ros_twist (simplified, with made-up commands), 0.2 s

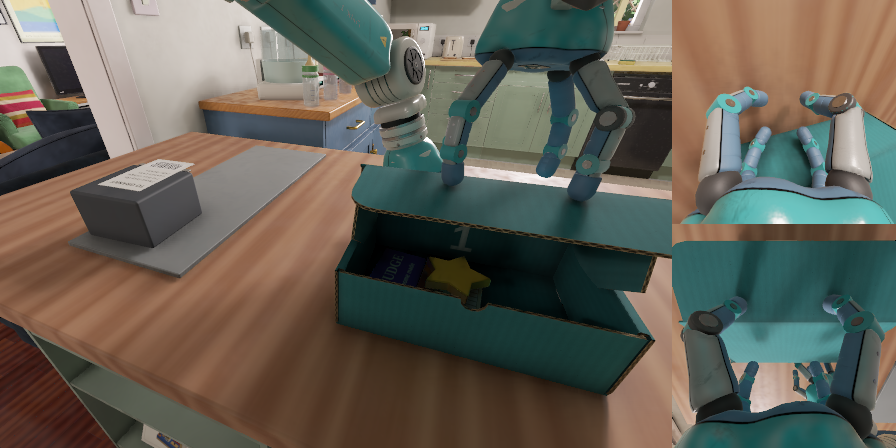R 439 -19 1013, -18 -1 -98, 68 72 -13, 100, tips 0 -57 123, 59 0 123, 0 57 123, -56 0 123. L 581 40 865, 0 -35 -94, 72 -65 24, 50, tips 0 32 123, 32 0 123, 0 -32 123, -31 0 123. Base. Head 20 31. Camera 161 31 1107, 80 29 -52, 34 -94 0

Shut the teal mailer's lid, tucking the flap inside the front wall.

right_twist: {linear: {x: -0.044, y: -0.009, z: 0.027}, angular: {x: 0.04, y: -0.08, z: 0.01}}
right_gripper: {position: 0.100}
right_thumb: {thumb_x: 0.000, thumb_y: 0.000, thumb_z: 0.000}
right_index: {index_x: 0.000, index_y: 0.000, index_z: 0.000}
right_middle: {middle_x: 0.000, middle_y: 0.000, middle_z: 0.000}
right_ring: {ring_x: 0.000, ring_y: 0.000, ring_z: 0.000}
left_twist: {linear: {x: 0.000, y: 0.000, z: 0.000}, angular: {x: 0.00, y: 0.00, z: 0.00}}
left_gripper: {position: 0.050}
left_thumb: {thumb_x: 0.000, thumb_y: 0.000, thumb_z: 0.000}
left_index: {index_x: 0.000, index_y: 0.000, index_z: 0.000}
left_middle: {middle_x: 0.000, middle_y: 0.000, middle_z: 0.000}
left_ring: {ring_x: 0.000, ring_y: 0.000, ring_z: 0.000}
cmd_vel: {linear: {x: 0.000, y: 0.000}, angular: {z: 0.00}}
head: {pan: 0.00, tilt: 0.00}
